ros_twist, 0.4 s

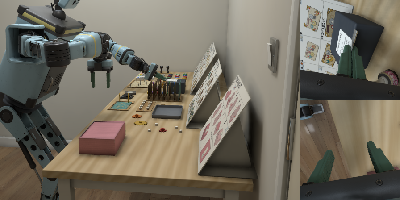R 381 -199 173, 0 -1 -100, 100 0 0, 61. L 613 463 86, 89 2 -46, -46 -1 -89, 0. Base. Camera 872 -1881 533, -14 96 -24, 99 15 0

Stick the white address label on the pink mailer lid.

right_twist: {linear: {x: 0.000, y: 0.000, z: 0.000}, angular: {x: 0.00, y: 0.00, z: 0.00}}
right_gripper: {position: 0.061}
left_twist: {linear: {x: -0.039, y: 0.000, z: 0.035}, angular: {x: 0.00, y: 0.00, z: 0.00}}
left_gripper: {position: 0.000}
cmd_vel: {linear: {x: 0.000, y: 0.000}, angular: {z: 0.000}}
